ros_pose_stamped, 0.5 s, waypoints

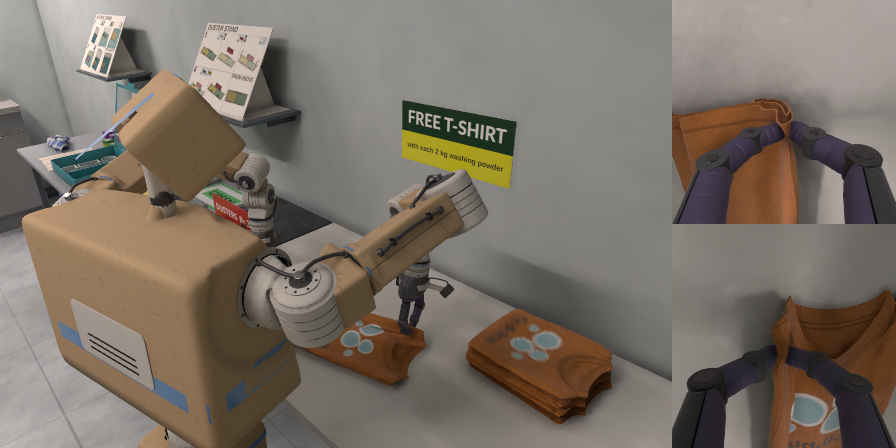R 426 -235 844, -8 3 -100, -100 -2 8, 0, tips 0 -10 144, 0 7 143. L 422 194 842, -7 -3 -100, 100 1 -7, 0, tips 0 10 143, 0 -6 143. Base. Camera -428 -670 1579, 72 53 -44, 57 -82 -5
right_pose: {position: {x: 0.4261, y: -0.2347, z: 0.8441}, orientation: {x: 0.712, y: -0.701, z: -0.039, w: 0.016}}
right_gripper: {position: 0.0004}
right_thumb: {thumb_x: 0.0000, thumb_y: -0.0102, thumb_z: 0.1444}
right_index: {index_x: 0.0000, index_y: 0.0068, index_z: 0.1429}
left_pose: {position: {x: 0.4223, y: 0.1936, z: 0.8418}, orientation: {x: -0.701, y: -0.712, z: 0.034, w: 0.015}}
left_gripper: {position: 0.0000}
left_thumb: {thumb_x: 0.0000, thumb_y: 0.0100, thumb_z: 0.1435}
left_index: {index_x: 0.0000, index_y: -0.0063, index_z: 0.1428}
base: {forward: 0.0000, left: 0.0000, turn_left: 0.000}

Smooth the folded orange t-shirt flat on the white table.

right_pose: {position: {x: 0.4406, y: -0.2346, z: 0.8309}, orientation: {x: 0.712, y: -0.702, z: -0.030, w: 0.006}}
right_gripper: {position: 0.0000}
right_thumb: {thumb_x: 0.0000, thumb_y: 0.0141, thumb_z: 0.1303}
right_index: {index_x: 0.0000, index_y: -0.0237, index_z: 0.1236}
left_pose: {position: {x: 0.4364, y: 0.1936, z: 0.8295}, orientation: {x: -0.702, y: -0.711, z: 0.030, w: 0.007}}
left_thumb: {thumb_x: 0.0000, thumb_y: -0.0122, thumb_z: 0.1306}
left_index: {index_x: 0.0000, index_y: 0.0239, index_z: 0.1232}
base: {forward: 0.0001, left: 0.0000, turn_left: 0.000}
